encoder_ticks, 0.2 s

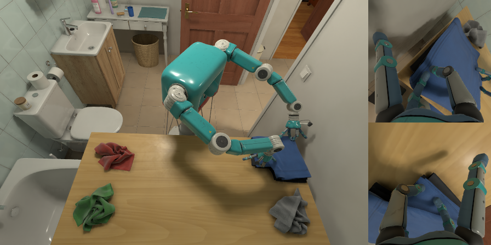R joints 75 30 -65 59 77 -87 -79, 581 -168 887, 1 0 -100, -51 86 -1, 28, tips 0 -21 123, 93 0 111, 0 21 123, -95 0 110. L joints 91 16 -145 30 -143 -36 99, 715 91 898, 45 -59 -67, 42 -52 75, 3, tips 0 8 123, 92 0 112, 0 -8 123, -96 0 108. Torso joints 450. Base. Camera 393 -787 1881, -28 50 -82, 84 54 4
2896,2387,1311,2720,2926,1058,1153,28,0,-21,123,93,0,111,0,21,123,-95,0,110,3085,2233,402,2389,416,1641,3172,3,0,8,123,92,0,112,0,-8,123,-96,0,108,450,0,0,2048

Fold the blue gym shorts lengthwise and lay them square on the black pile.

2889,2393,1310,2733,2928,1055,1159,34,0,-23,124,97,0,108,0,24,124,-97,0,108,3080,2229,402,2381,415,1638,3174,10,0,9,123,96,0,108,0,-15,126,-96,0,108,449,0,0,2048
